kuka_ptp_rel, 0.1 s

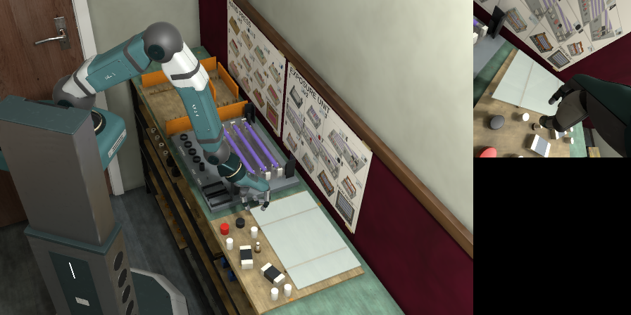R joints 86 47 118 -23 -16, 101 -514 960, -17 -5 -98, 29 -96 0, 18, tips 15 24 124, 15 69 125, 6 43 74. Torso joints 811. Base. Camera -1004 -787 2225, 70 21 -68, 29 -96 0

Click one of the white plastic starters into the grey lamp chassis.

GRIP(18.0)
SET_base({forward 0.0, left 0.0, turn_left -0.30})
